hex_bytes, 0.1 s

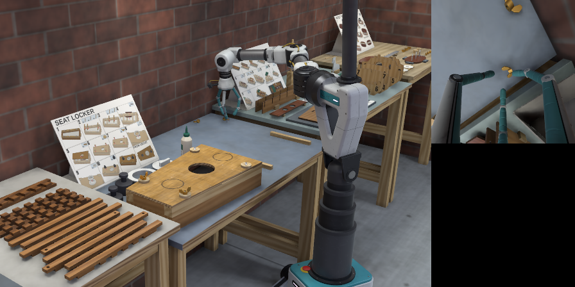R 72 930 2701, 8 99 10, 28 -12 95, 49, tips 0 -30 200, 27 16 200, -27 16 200. Base. Camera 971, 0 37 93, 100 -1 0

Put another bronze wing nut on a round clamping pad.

7FC7F5813800800800C6A80079E819888843826785842827800800800
